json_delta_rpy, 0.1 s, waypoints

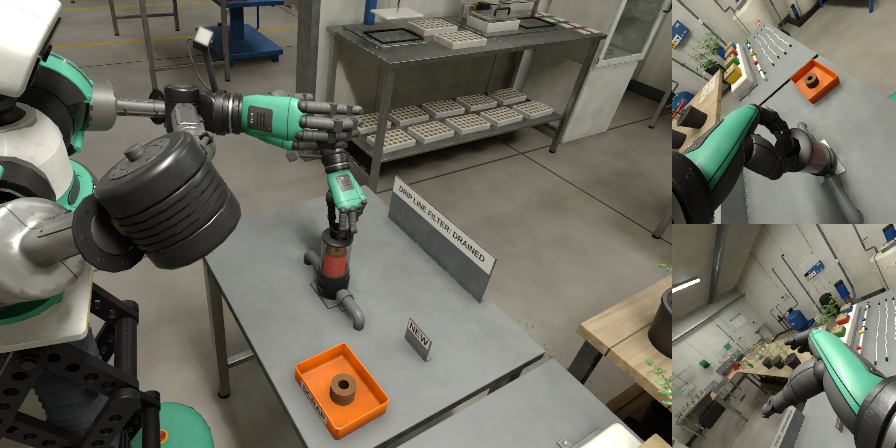R 475 -56 597, 92 36 -14, 38 -91 15, 96, tips 15 -12 123, 21 106 124, 4 106 125, -13 107 122, -28 104 102. L 576 107 209, -1 -1 -100, -16 99 -1, 32, tips 18 -23 124, 24 -69 125, 6 -70 125, -10 -41 57, -22 -41 51. Base. Camera 241 -728 910, 29 74 -61, 95 -31 8

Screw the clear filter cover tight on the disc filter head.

{"right": {"position": {"x": 0.7, "y": 0.2, "z": -0.2}, "rotation": {"roll": 0.1, "pitch": 0.0, "yaw": 0.0}}, "left": {"position": {"x": 2.4, "y": -1.1, "z": -1.0}, "rotation": {"roll": -0.5, "pitch": 0.0, "yaw": 0.4}, "grip": 0.35, "thumb": {"thumb_x": -1.0, "thumb_y": 1.0, "thumb_z": 0.0}, "index": {"index_x": 0.9, "index_y": 0.0, "index_z": 0.0}, "middle": {"middle_x": -0.2, "middle_y": -1.2, "middle_z": -0.1}, "ring": {"ring_x": -0.1, "ring_y": 0.5, "ring_z": 0.6}, "little": {"little_x": 0.7, "little_y": 0.6, "little_z": 0.4}}, "base": {"forward": 0.5, "left": 0.0, "turn_left": 0.0}}
